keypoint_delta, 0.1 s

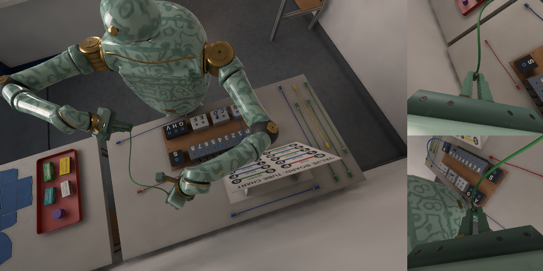R -354 697 285, 56 81 18, -34 42 -84, 12. L -166 701 22, -53 83 -17, 33 39 86, 12. Base. Camera 1801, -7 94 33, 100 7 0

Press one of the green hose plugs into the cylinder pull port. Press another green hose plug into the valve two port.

R502505489518491469531477485 L522502529469480515481493532 B500500500
